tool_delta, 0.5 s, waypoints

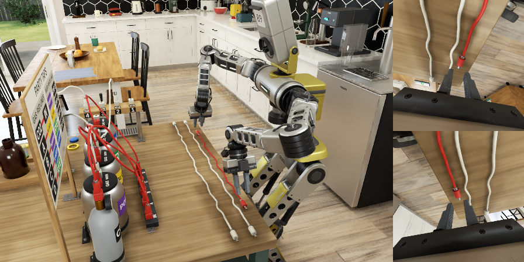R -5 709 1488, -12 91 41, -97 -1 -25, 25. L 153 709 925, 11 91 -41, 95 2 30, 25. Base. Camera 1535, -1 45 89, 100 2 0

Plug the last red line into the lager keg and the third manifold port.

R503498510500499499500 L506503510499499502500 B500500500
